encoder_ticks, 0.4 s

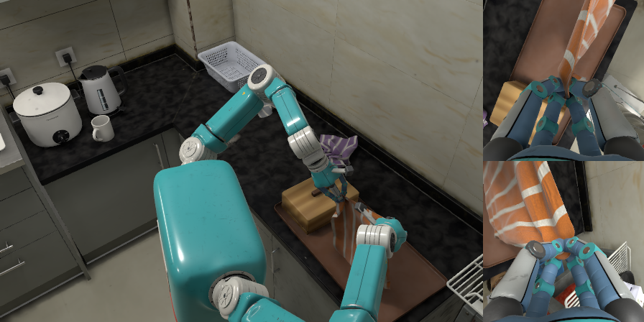R joints 145 90 -117 124 107 -40 92, 475 -213 327, 59 46 -67, 76 -61 25, 0, tips 0 -5 123, 4 0 123, 0 6 125, -7 0 127. L joints 127 41 -78 108 -83 71 2, 412 -35 297, 42 -29 -86, -17 -96 24, 0, tips 0 7 124, 4 0 123, 0 -5 127, -8 0 128. Torso joints 301. Base. Camera -28 -786 1259, 15 71 -69, 96 -27 -7
3696,3069,715,3456,3269,1598,3100,0,0,-5,123,4,0,123,0,6,125,-7,0,127,3489,2517,1161,3280,1108,2851,2073,0,0,7,124,4,0,123,0,-5,127,-8,0,128,301,0,0,2048

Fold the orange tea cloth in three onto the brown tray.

3650,3109,726,3451,3392,1618,3116,0,0,29,91,-37,0,71,0,-39,69,43,0,68,3475,2500,1186,3212,1207,2910,1916,0,0,-29,90,-36,0,73,0,48,65,45,0,65,301,0,0,2048
